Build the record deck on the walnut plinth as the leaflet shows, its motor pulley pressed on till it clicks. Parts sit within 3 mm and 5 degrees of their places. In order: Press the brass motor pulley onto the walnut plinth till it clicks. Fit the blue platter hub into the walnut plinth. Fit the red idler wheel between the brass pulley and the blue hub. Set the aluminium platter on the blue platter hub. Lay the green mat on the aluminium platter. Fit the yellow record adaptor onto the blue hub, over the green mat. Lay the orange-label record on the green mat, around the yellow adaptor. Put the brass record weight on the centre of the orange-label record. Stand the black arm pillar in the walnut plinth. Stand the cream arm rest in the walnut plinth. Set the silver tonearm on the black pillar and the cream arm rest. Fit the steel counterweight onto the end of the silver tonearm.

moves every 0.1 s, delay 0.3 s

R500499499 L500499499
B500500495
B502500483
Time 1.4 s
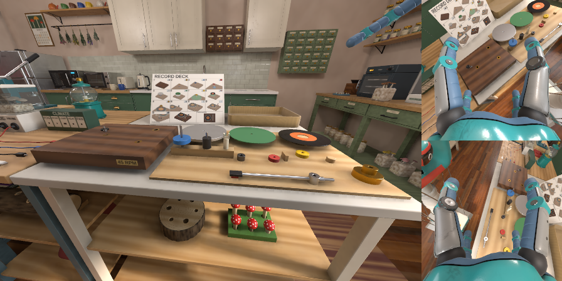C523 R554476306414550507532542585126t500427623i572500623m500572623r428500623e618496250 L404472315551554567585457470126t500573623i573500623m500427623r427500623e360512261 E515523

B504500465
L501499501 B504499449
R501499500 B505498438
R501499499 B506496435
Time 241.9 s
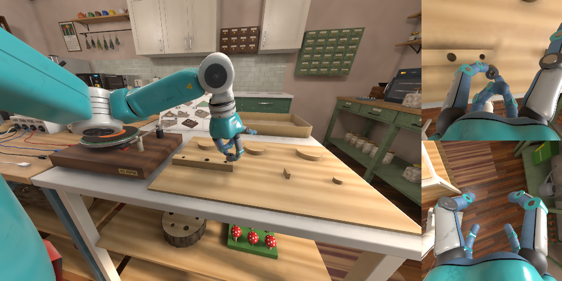C523 R630486232541587527533513407076t500455623i544500623m500544623r455500623e615459147 L511547340519596521575472560072t500603602i517500624m500517579r483500624e432516334 E540523

L494498499501482498500e499492504
L494499499502482498500e499492504
L494500499503482497500e499492504
L495501499503483497500e500493504
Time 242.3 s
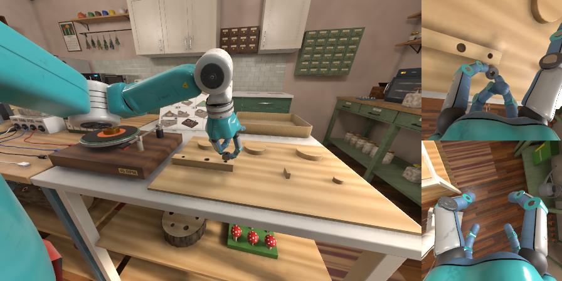C523 R630486232541587527533513407076t500455623i544500623m500544623r455500623e615459147 L508546340515595528555468577072t500603602i517500624m500517579r483500624e432512336 E540523

L498503499502486497500e502493504
L499503499502489497500e504493503
L500504499501492498500e502494503
L499506499501496499500e502497501
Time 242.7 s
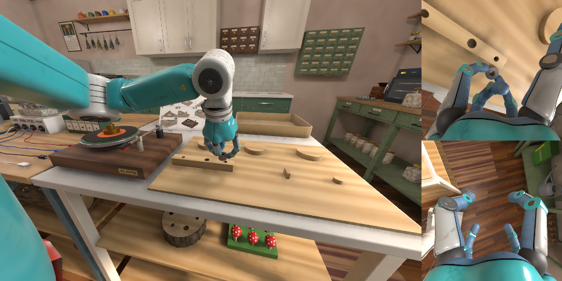C523 R630486232541587527533513407076t500455623i544500623m500544623r455500623e615459147 L506547340511593535532463587072t500603602i517500624m500517579r483500624e432508338 E540523

L499504499e501499500
L500501499500500500500
hold
hold
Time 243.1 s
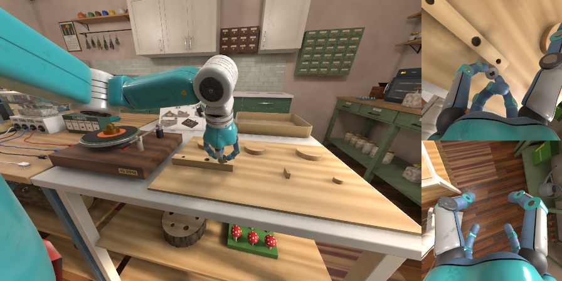C523 R630486232541587527533513407076t500455623i544500623m500544623r455500623e615459147 L506550340510592538522460589072t500603602i517500624m500517579r483500624e432507339 E540523

L500502500
L500506500
L499507500
L499504500
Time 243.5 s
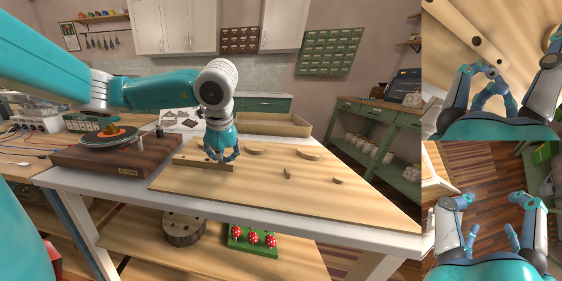C523 R630486232541587527533513407076t500455623i544500623m500544623r455500623e615459147 L506550340510592538522461589072t500603602i517500624m500517579r483500624e432507339 E540523

L500503499
L500503497
L499504497
L499504499
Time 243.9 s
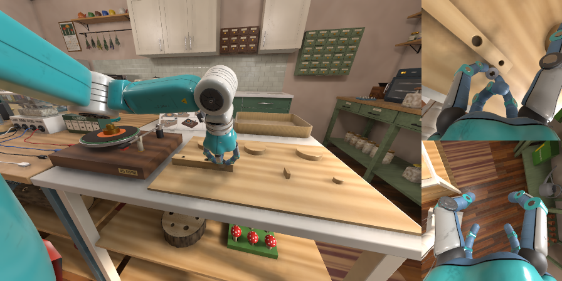C523 R630486232541587527533513407076t500455623i544500623m500544623r455500623e615459147 L506553340510592538522461589072t500603602i517500624m500517579r483500624e432508338 E540523

L499504500
L499504501
L500504502
L500503503
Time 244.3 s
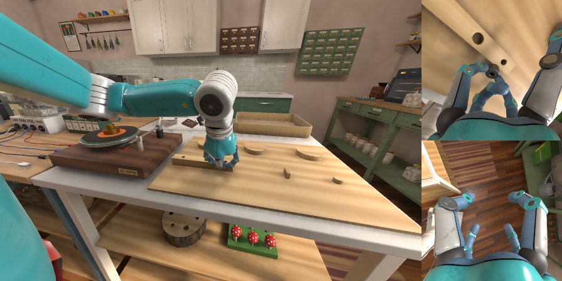C523 R630486232541587527533513407076t500455623i544500623m500544623r455500623e615459147 L506555339510592538522461589072t500603602i517500624m500517579r483500624e432509338 E540523

L501502503
L501501503
L500500502
hold
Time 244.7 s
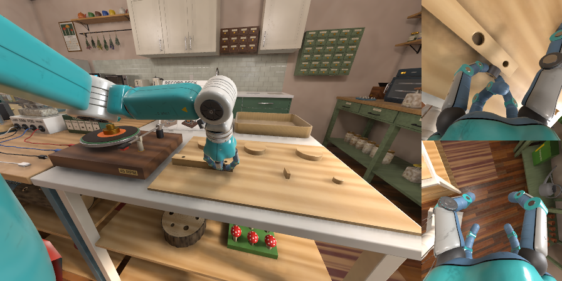C523 R630486232541587527533513407076t500455623i544500623m500544623r455500623e615459147 L506557340510592538522461589072t500603602i517500624m500517579r483500624e432510337 E540523

L499499499
L499499497500499500500
hold
hold
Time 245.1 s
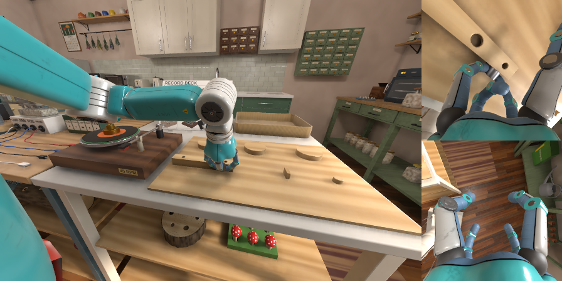C523 R630486232541587527533513407076t500455623i544500623m500544623r455500623e615459148 L506558340510592538522461589072t500603602i517500624m500517579r483500624e432510337 E540523

hold
L500492499
L499484499
L499475500
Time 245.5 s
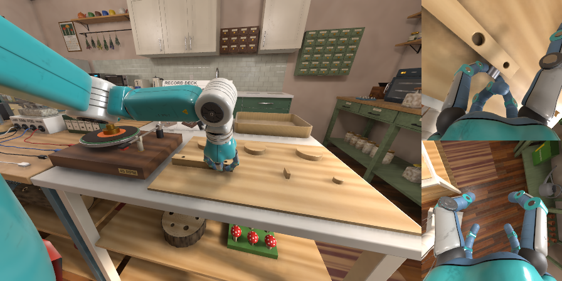C523 R630486232541587527533513407076t500455623i544500623m500544623r455500623e615459147 L506558340509592538521461589072t500603602i517500624m500517579r483500624e432510337 E540523

L498468501500501498500
L497459503500501496500
L495453505500501495500
L491452511500501494500
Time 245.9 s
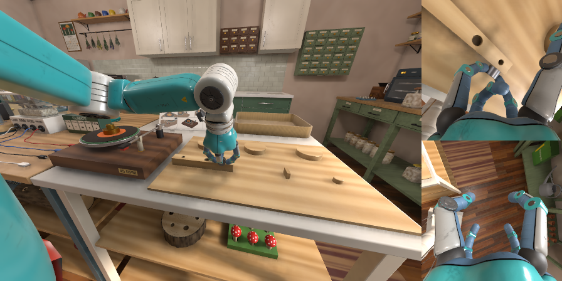C523 R630486232541587527533513407076t500455623i544500623m500544623r455500623e615459147 L506550340510592538521461589072t500603602i517500624m500517579r483500624e432508338 E540523

L486454518500501494500
L480462526501501495500
L475472533503500496500
L471484538504500497500
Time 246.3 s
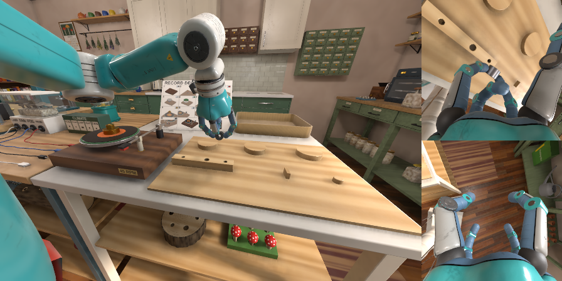C523 R630486232541587527533513407076t500455623i544500623m500544623r455500623e615459147 L503528345519591538519459589072t500603602i517500624m500517579r483500624e424496342 E540523

L470493540505500499500e462480489
L468498540505499501500
L467499540504498503500
L466500539503498504500
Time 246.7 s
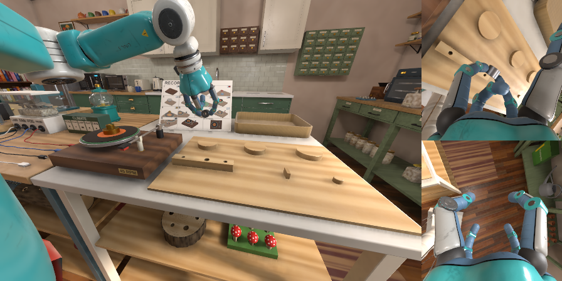C523 R630486232541587527533513407076t500455623i544500623m500544623r455500623e615459147 L491520361523588542518453587072t500603602i517500624m500517579r483500624e408486339 E540523

L465499537502498505500
L464499536501498506500
L463499535500499506500
L461502534498499504500
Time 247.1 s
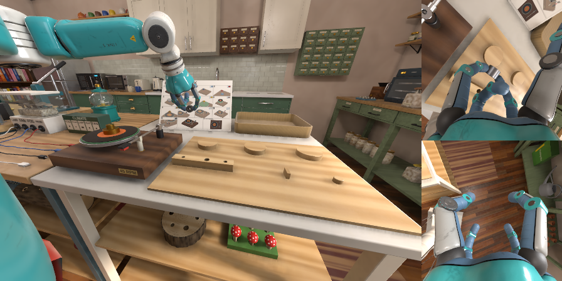C523 R630486232541587527533513407076t500455623i544500623m500544623r455500623e615459147 L476520379517587547518450585072t500603602i517500624m500517579r483500624e398479335 E540523

L461506532497499503500
L465516528497499502500
L471525523497500501500
L482530514497500500500
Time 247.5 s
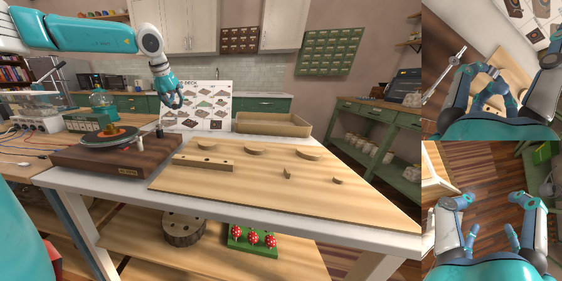C523 R630486232541587527533513407076t500455623i544500623m500544623r455500623e615459147 L460522395510589545521454586072t500603602i517500624m500517579r483500624e393475332 E540523

L492529506498500500500
L497523501499500500500
L499516500499500500500
L500508499
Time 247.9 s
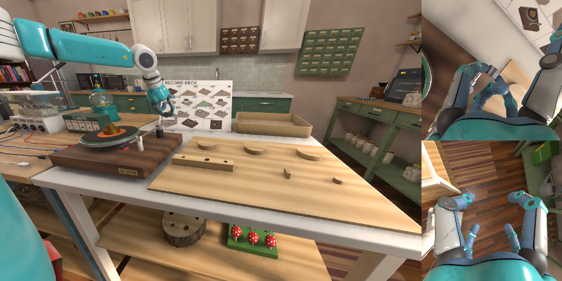C523 R630486232541587527533513407076t500455623i544500623m500544623r455500623e615459147 L451533402509591541521458588072t500603602i517500624m500517579r483500624e393478331 E540523

hold
hold
hold
L499498500501500500500
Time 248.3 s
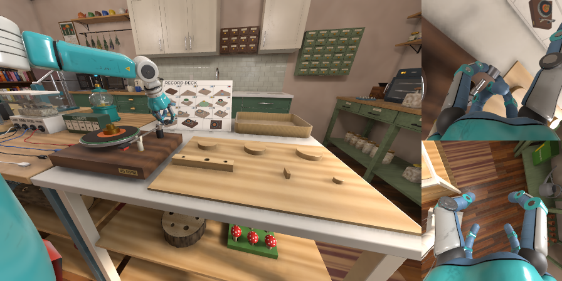C523 R630486232541587527533513407076t500455623i544500623m500544623r455500623e615459147 L451539402509591540521459589072t500603602i517500624m500517579r483500624e394482332 E540523

L498499499504500499500
L497501497508500498500
L496501495508501498500
L496500494507501498500
L498499495505501499500
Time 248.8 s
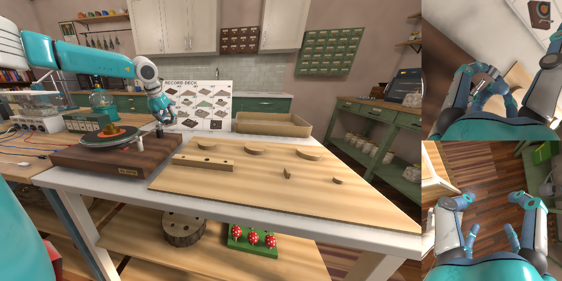C523 R630486232541587527533513407076t500455623i544500623m500544623r455500623e615459147 L450539402510589544521455587072t500603602i517500624m500517579r483500624e391481330 E540523

L499499496
L499499496
L498499496
L498498495
